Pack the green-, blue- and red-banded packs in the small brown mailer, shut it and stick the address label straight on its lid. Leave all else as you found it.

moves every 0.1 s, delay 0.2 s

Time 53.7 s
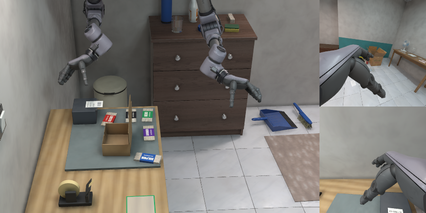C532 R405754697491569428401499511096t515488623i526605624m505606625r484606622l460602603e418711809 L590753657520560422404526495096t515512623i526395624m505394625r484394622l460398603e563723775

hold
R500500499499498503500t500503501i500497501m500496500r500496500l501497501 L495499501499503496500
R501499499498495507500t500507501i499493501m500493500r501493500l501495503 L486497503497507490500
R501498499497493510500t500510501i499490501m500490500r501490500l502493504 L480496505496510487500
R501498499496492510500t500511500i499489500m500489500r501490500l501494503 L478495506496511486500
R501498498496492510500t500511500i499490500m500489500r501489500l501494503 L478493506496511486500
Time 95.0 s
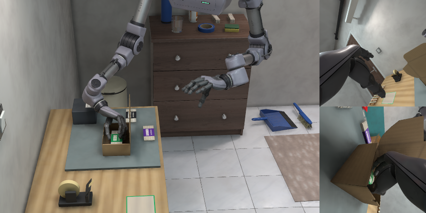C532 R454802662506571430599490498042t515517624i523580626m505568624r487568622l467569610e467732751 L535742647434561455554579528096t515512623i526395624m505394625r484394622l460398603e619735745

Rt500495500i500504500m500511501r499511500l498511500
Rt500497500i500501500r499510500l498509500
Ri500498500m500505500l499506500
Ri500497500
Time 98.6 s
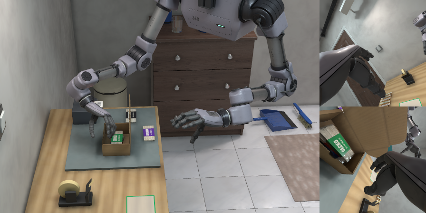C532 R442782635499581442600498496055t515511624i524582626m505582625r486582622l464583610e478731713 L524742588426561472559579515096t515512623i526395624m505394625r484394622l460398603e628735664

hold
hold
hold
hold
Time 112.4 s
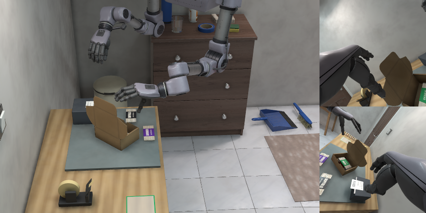C532 R434744735492597476477475406048t515516625i523578625m505579625r486579622l465579610e491739821 L469752653434575492574567510096t515512623i526395624m505394625r484394622l460398603e564739724

hold
hold
hold
hold
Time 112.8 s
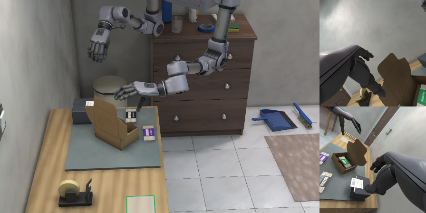C532 R434744736493597476477475406048t515516625i523578625m505579625r486579622l465579610e491739821 L469752654434575492574567510096t515512623i526395624m505394625r484394622l460398603e564739724

hold
R506515484495498499500 L488506502
R512529468489496497500 L476512504
R515534463487496497500 L472513504
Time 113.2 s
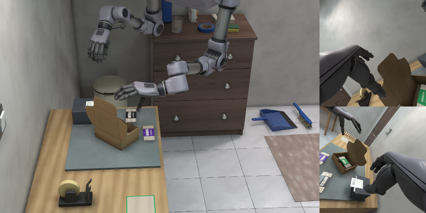C532 R434746733493596473478473406048t515516625i523578625m505579625r486579622l465579610e494739820 L467753654434575492574567510096t515512623i526395624m505394625r484394622l460398603e562738724

R514534463487496498500 L472512503500499500500
R515535462486496497500 L472510499
R515535461486497497500 L473508495
R515534462487497498500 L483504496499501500500
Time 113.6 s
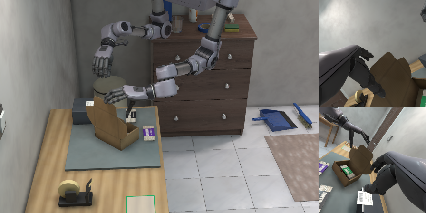C532 R441761716500589455482456412048t515516625i523578625m505579625r486579622l465579610e503739812 L454759655434574492574567510096t515512623i526395624m505394625r484394622l460398603e551736724

R517534461487497498500
R517533462488497498500 L501500500500500500500
R517534461488498497500
R515532462489498497500
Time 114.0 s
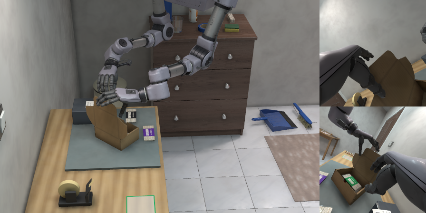C532 R449775699506580440484441421048t515516625i523578625m505579625r486579622l465579610e504739804 L450760654434575492574567509096t515512623i526395624m505394625r484394622l460398603e548735722

R514529465491499498500
R508517480495500499500
R503506493498500499500
hold
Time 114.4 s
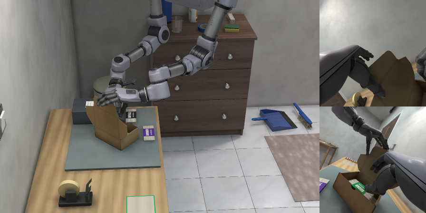C532 R455786685509571430482432429048t515516625i523578625m505579625r486579622l465579610e498739796 L450760654434574491574567509096t515512623i526395624m505394625r484394622l460398603e548735722

R500500500
hold
hold
R501500500
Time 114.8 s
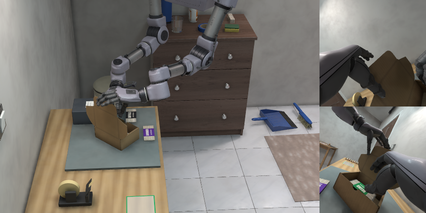C532 R455786685509571430482432429048t515516625i523578625m505579625r486579622l465579610e498739796 L450760654434574492574567509096t515512623i526395624m505394625r484394622l460398603e548735722

R501500499 L500500499
hold
hold
hold
R500505501 L497508497
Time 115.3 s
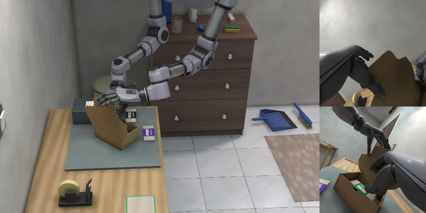C532 R455786685509571430482432429048t515516625i523578625m505579625r486579622l465579610e498739795 L450760654434574492574567509096t515512623i526395624m505394625r484394622l460398603e548735722

R500510501 L494517494
R499511501 L493521492
R500508501 L494520493500500501500
R500505500 L496517497500500503500
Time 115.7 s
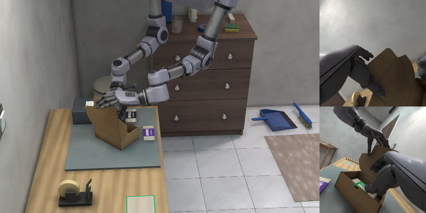C532 R455789685509571430482432429048t515516625i523578625m505579625r486579622l465579610e496739796 L448765652434574492574567509096t515512623i526395624m505394625r484394622l460398603e547733718

Rt499496500 L499514501499500506500
L502510507498500511500
Rt498493500 L504507513498500515500
Rt498492501 L504507514498500517500
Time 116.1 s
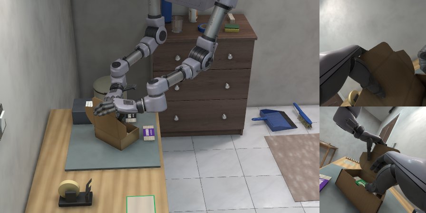C532 R455790685509571430482432429044t516520624i523578625m505579625r486579622l465579610e495739796 L447770651429569491569572509096t516513623i526393624m505394625r484394622l460398603e549733714

L503508511498500516500t499498501
Rt498490501 L505514509499500511500t499498501i500501501
Rt498490501 L507519510499500506500t500499500
L507522510499501504500
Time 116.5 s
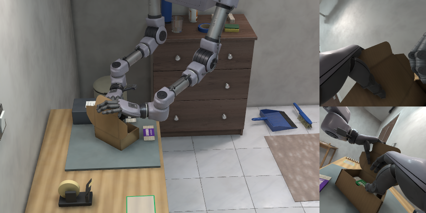C532 R455790685509571430482432429044t516519624i523578625m505579625r486579622l465579610e495739795 L447772655416554489553584507096t515513623i526394624m505394625r484394622l460398603e552733712

Rt497489501 L506522509500501503500
Rt497488500 L503512505500500502500
Rt497488500 L502506503
Rt497488500
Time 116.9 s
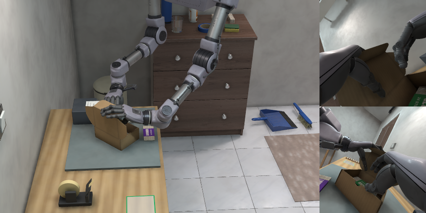C532 R454790685510571430482432429045t516518624i523578625m505579625r486579622l465579610e496739795 L450780659413547489547588506096t515512623i526392624m505394625r484394622l460398603e551731706

Rt497487500 Li500504501
L501501501i499505502
Rt497486500 L499493499500501498500
L498484497501501497500i499505502
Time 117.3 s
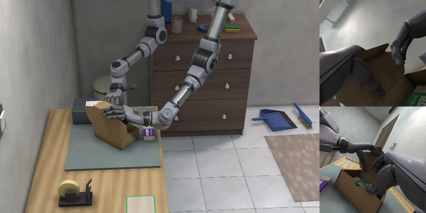C532 R454790685510571430482432429046t516518624i523578625m505579625r486579622l465579610e496739795 L450780659412546488546589506096t515512623i526392623m505394625r484394622l460398603e551731706

Rt496485500 L502475495501499497500
L509472494502498497500i500499500
R502504502t496485500 L525475493503496497500i500498499
L538481488504494497500i500497499
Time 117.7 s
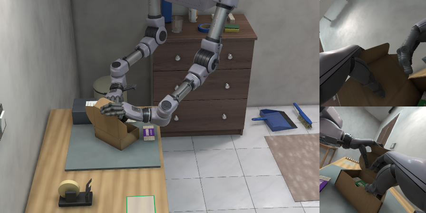C532 R454790685510571430482432429046t516517624i523578625m505579625r486579622l465579610e496739795 L450772657414550489550586507096t515512623i526397625m505394625r484394622l460398603e556735714

Rt496485500 L543490480505493498500t500501500
Rt496484500 L538496470505493499500
L523499462504494499500
L507502458504495499500
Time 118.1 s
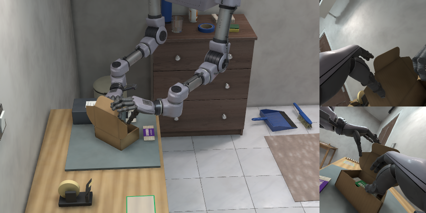C532 R455789685510571430482432429047t515517624i523578625m505579625r486579622l465579610e496739795 L466766650417555485552584517096t515512623i526395625m505394625r484394622l460398603e570738717

Rt497484499 L488503463503497500500
Rt497483499 L476504473
L477504495501499500500
L486504516
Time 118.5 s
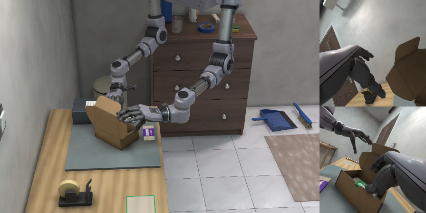C532 R455789685510571430482432429047t515516624i523578625m505579625r486579622l465579610e496739795 L467767633419556483551582525096t515513623i526394624m505394625r484394622l460398603e564733703

L497506528
L504505527
L508505527498500503500
Rt496485500 L508505528497500506500
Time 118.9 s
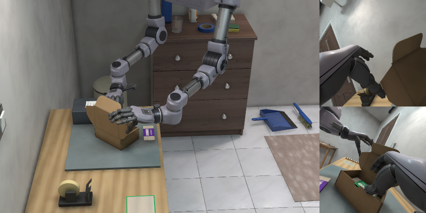C532 R455789684510571430482432429048t516515624i523578625m505579625r486579622l465579610e496739795 L461768638419556483551582526096t514513623i526394624m505394625r484394622l460398603e563735708

Rt496486500 L504502530496501510500t503499501
L499498528494501514500
L492496522494500516500
Rt496486500 L486494516496499514500t502499501
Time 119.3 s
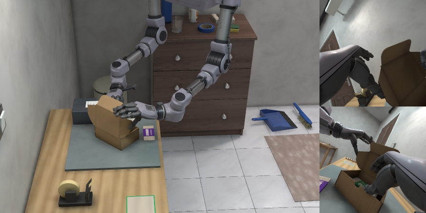C532 R455789684510571430482432429048t515516624i523578625m505579625r486579622l465579610e496739795 L464769650415549481545587521096t514513623i526394624m505394625r484394622l460398603e567738716

L481494509498499509500t502499501
L479496504
L479497498t502498501
L482499494t502498501
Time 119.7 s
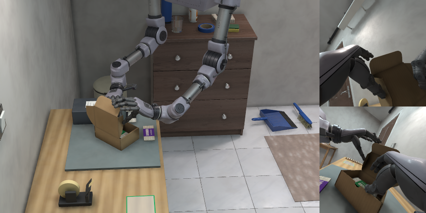C532 R455789685510571430482432429047t515516624i523578625m505579625r486579622l465579610e496739795 L457766657407530477527595515096t515513623i526394624m505394625r484394622l460398603e560736715

Rt496485499 L483500492
L484501492
L490501495
Rt497485500 Lt500498501
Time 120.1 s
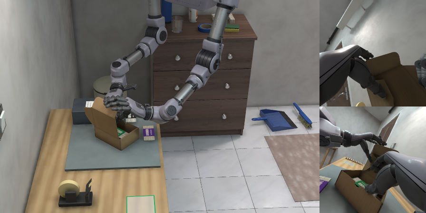C532 R455789685510571430482432429047t515516624i523578625m505579625r486579622l465579610e496739795 L449766654407530478527595515096t516513623i526394624m505394625r484394622l460398603e552732709

Rt497486500
Lt499498501
Rt497486500
Rt497487500 Lt499499500
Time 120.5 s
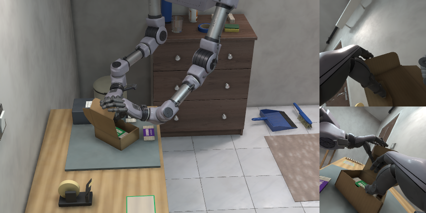C532 R455789685510571430482432429047t515516624i523578625m505579625r486579622l465579610e496739795 L447766653407530478527595515096t517512623i526394624m505394625r484394622l460398603e551732708

Lt499499500
Lt498499500
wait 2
L507500505
L513500509
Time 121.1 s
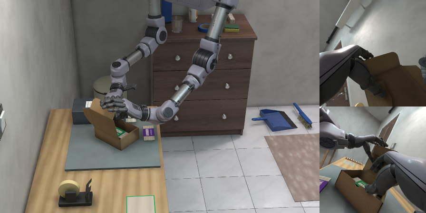C532 R455789685510571430482432429047t515517624i523578625m505579625r486579622l465579610e496739795 L447766653407530478527595516096t515512623i526394624m505394625r484394622l460398603e551732708

L517501512t499500500
R500502504 L518500512
R496492516500500500500 L528497516501499499500t500501499
R491482530500501499500 L537494518503499497500t500501500
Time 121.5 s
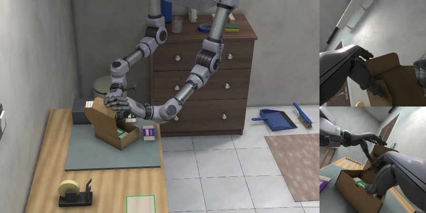C532 R455789685510571430482432429047t515516624i523578625m505579625r486579622l465579610e496739796 L453766656407530478527595516096t514511623i526394624m505394625r484394622l460398603e559736715

R482485539501503497500t499497500 L535499508508499495500t501501500
R472491538501504496500t502508500 L528505491512499493500
R465494535500505495500t502510500 L520508482514500492500
R463494532500505494500t502509500 L517512481515500492500
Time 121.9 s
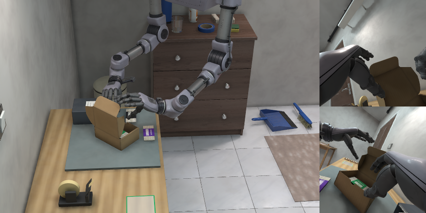C532 R451784696510571430479433429059t512504624i523578625m505579625r486579622l465579610e497740805 L466765662409536479532592522096t514512623i526394624m505394625r484394622l460398603e571740725

R461493514501505494500 L511515485515500493500
R458490492501506493500 L505516488515499494500
R459488474500506493500 L499516489516497494500
R463489467500505493500 L495517492516497495500
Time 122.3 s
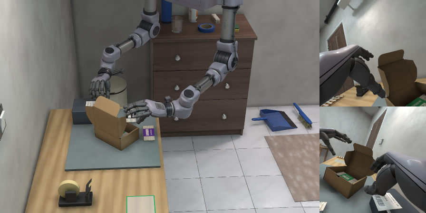C532 R432781707511571430467437430049t515515624i523578625m505579625r486579622l465579610e482740815 L474772654415551490543579543096t515512623i526394624m505394625r484394622l460398603e576739724

R467487463500504494500 L492518495516497495500
R469483462500504494500 L490519497515497495500
R472480463499504494500 L486516503511498496500
R476479466498504495500 L484513508506499497500
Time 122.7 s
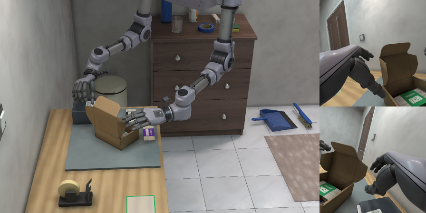C532 R418776694514570429456440433049t515515624i523578625m505579625r486579622l465579610e474739803 L472779652419558499546565560096t515512623i526394624m505394625r484394622l460398603e571739724

R486486479499503497500 L489507507
R496496493 L496502503501500499500
R502501500500500500500 L501501501
hold
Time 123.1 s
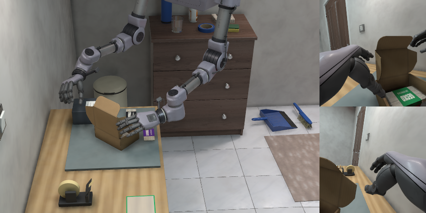C532 R408768680515567428449443436048t515515624i523578625m505579625r486579622l465579610e467736789 L466784654421561504547556568096t515512623i526394624m505394625r484394622l460398603e564739725

hold
hold
hold
hold
